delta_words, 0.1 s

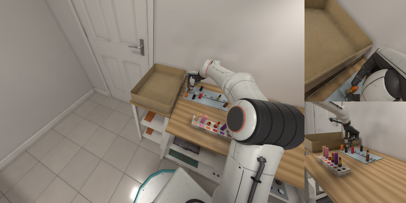R 304 565 643, 0 100 -1, 4 1 100, 8, tips 22 46 177, 22 88 178, 9 62 106, -14 57 94, -30 55 85. Base. Camera 611, 0 75 66, 100 0 0

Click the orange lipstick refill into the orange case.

R right 0 close 6t500504500i501495500m500500500r500500499l500501499 B500500500
